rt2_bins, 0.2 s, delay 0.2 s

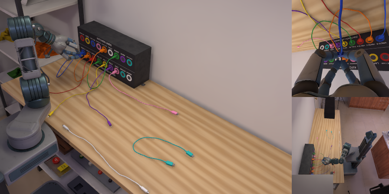R 569 245 195, 71 -32 -63, 70 47 54, 14, tips 0 -23 158, 24 0 158, 0 10 152, -9 0 152. Base. Camera -324 -940 1026, 63 48 -62, 64 -77 5

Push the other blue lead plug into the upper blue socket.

0 156 144 125 128 128 154 255 128 129 128 126 128 127 128 126 127 130 128 127 128 128 128
